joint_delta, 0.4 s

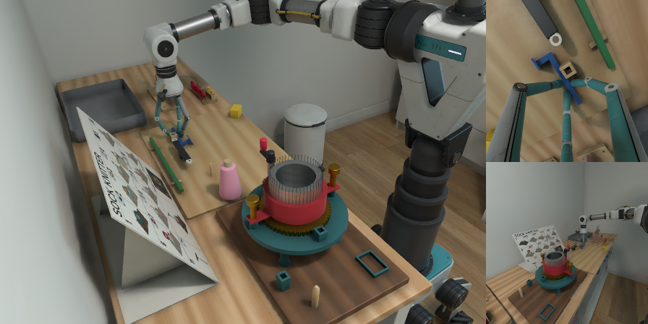R joints 98 79 -99 75 -88 82 -116, 516 -569 20, 0 1 -100, 38 -93 -1, 15, tips 0 -13 200, 13 8 200, -12 7 199. Torso joints 256. Base. Camera 863 452 648, -41 -70 -58, -85 53 -5

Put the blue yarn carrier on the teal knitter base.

R499500499499501499499485t500512495i484490493m515491493
